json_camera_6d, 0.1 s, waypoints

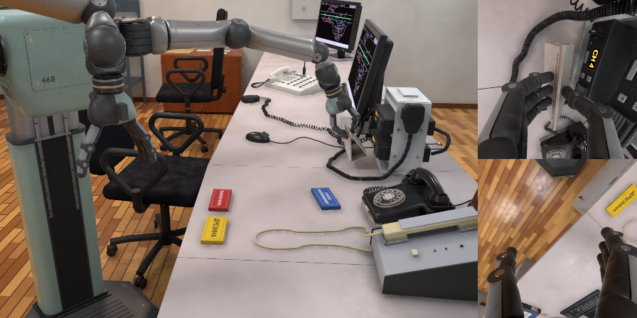R -254 3 964, -1 93 38, 75 -24 61, 126, tips 0 -75 145, 23 74 147, 0 74 147, -23 74 147. L 397 -101 1685, 41 85 33, 91 -36 -20, 11, tips 0 15 144, 23 -14 146, 0 -14 146, -23 -14 146. Camera 666, 0 -93 -38
{"right": {"position": [-0.254, 0.003, 0.964], "rotation": [-0.661, -0.286, 0.693, 0.750, -0.243, 0.615], "gripper": 0.126, "thumb": [0.000, -0.075, 0.145], "index": [0.023, 0.074, 0.147], "middle": [0.000, 0.074, 0.147], "ring": [-0.023, 0.074, 0.147]}, "left": {"position": [0.397, -0.101, 1.685], "rotation": [0.049, -0.385, 0.922, 0.913, -0.357, -0.198], "gripper": 0.011, "thumb": [0.000, 0.015, 0.144], "index": [0.023, -0.014, 0.146], "middle": [0.000, -0.014, 0.146], "ring": [-0.023, -0.014, 0.146]}}

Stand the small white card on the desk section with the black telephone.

{"right": {"position": [-0.253, 0.004, 0.964], "rotation": [-0.661, -0.286, 0.694, 0.750, -0.244, 0.615], "gripper": 0.126, "thumb": [0.000, -0.075, 0.145], "index": [0.023, 0.074, 0.147], "middle": [0.000, 0.074, 0.147], "ring": [-0.023, 0.074, 0.147]}, "left": {"position": [0.395, -0.102, 1.684], "rotation": [0.049, -0.384, 0.922, 0.915, -0.354, -0.196], "gripper": 0.000, "thumb": [0.000, 0.008, 0.141], "index": [0.023, -0.009, 0.145], "middle": [0.000, -0.009, 0.144], "ring": [-0.023, -0.011, 0.145]}}
